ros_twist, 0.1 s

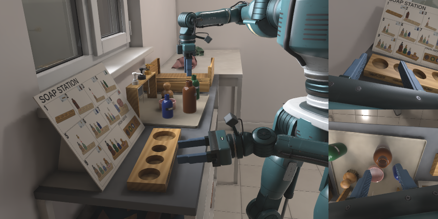R 238 -473 1026, 1 -1 -100, 28 96 0, 55. L 478 9 938, 90 -42 -12, -42 -91 0, 70. Base. Camera 749 650 1315, -31 -88 -35, -94 35 -5

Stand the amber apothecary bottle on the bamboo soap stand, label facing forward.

right_twist: {linear: {x: -0.008, y: -0.005, z: -0.129}, angular: {x: 0.00, y: 0.00, z: 0.00}}
right_gripper: {position: 0.048}
left_twist: {linear: {x: 0.000, y: 0.000, z: 0.000}, angular: {x: 0.00, y: 0.00, z: 0.00}}
left_gripper: {position: 0.070}
cmd_vel: {linear: {x: 0.000, y: 0.000}, angular: {z: 0.00}}
